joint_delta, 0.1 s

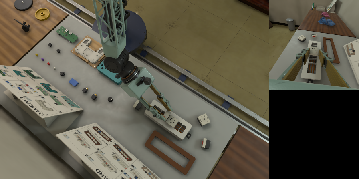R joints 48 61 100 117 39 -159, 816 -581 100, 77 -1 -64, -1 -100 0, 44. Torso joints 228. Base. Camera 925 -902 1124, -26 30 -92, 80 60 -3

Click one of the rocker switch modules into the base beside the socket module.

R499503499503501497491
